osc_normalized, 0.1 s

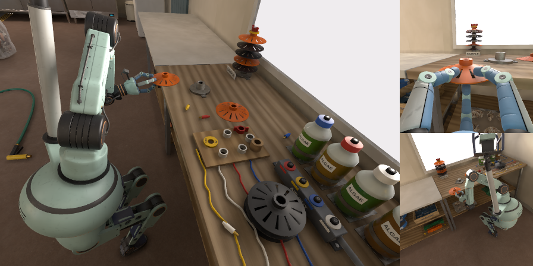R 391 300 807, 96 -19 20, -7 -87 -49, 32, tips 0 -24 146, 21 12 147, -21 12 147. Base. Camera -47 -575 1324, 51 53 -67, 78 -62 10

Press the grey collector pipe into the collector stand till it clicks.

[0.000, 0.000, 0.000, 0.014, 0.003, 0.000, 0.70, 0.000, 0.000, 0.000, 0.000, 0.000, 0.000, 0.009, -0.002, 0.001, 0.000, 0.000, 0.000]
